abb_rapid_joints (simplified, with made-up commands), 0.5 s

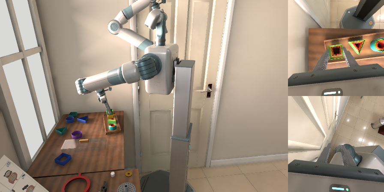R joints 114 -14 12 126 14 97 -16, 107 -315 735, -32 -26 -91, -63 77 0, 41. L joints 73 6 -102 77 -87 68 -75, 533 -94 82, -24 -17 -95, -58 82 0, 53. Torso joints 917. Base. Camera -245 1166 807, 31 -87 -38, -94 -33 -2
T_ROB_R: MoveAbsJ [114.4,-13.7,12.4,125.7,14.5,97.1,-15.9], v10, fine, tool0;
T_ROB_R: g_MoveTo 41.4;
T_ROB_L: MoveAbsJ [72.6,5.9,-102.2,77.0,-87.1,67.5,-75.5], v10, fine, tool0;
T_ROB_L: g_MoveTo 53.0;
Set_torso [917.0];
Set_base [0.0,0.0,0.0];

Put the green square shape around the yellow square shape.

T_ROB_L: MoveAbsJ [71.6,5.2,-102.7,75.4,-87.4,67.3,-76.2], v20, fine, tool0;
T_ROB_L: g_MoveTo 50.0;
Set_base [0.1,0.1,0.0];
